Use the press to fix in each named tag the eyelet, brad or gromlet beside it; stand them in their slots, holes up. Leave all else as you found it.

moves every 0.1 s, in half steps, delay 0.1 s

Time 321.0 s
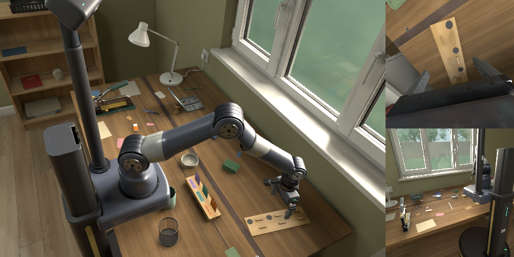C542 R602756427501600500475500597110e532648431

R484444493
R490466496
R494482498
hold
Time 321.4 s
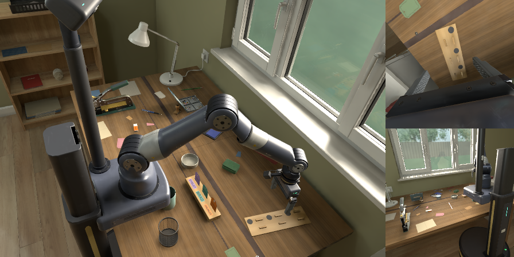C542 R600747426500600500475500597110e528643430

R498496500
hold
hold
hold
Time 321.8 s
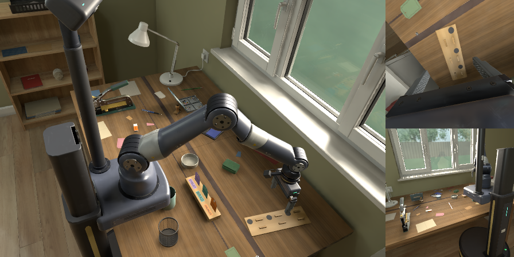C542 R600747426500600500475500597110e528642430

hold
hold
hold
hold
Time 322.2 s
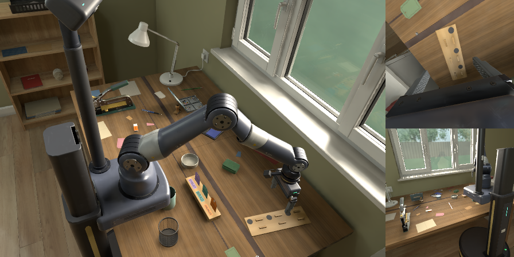C542 R600747426500600500475500597110e528642430

done
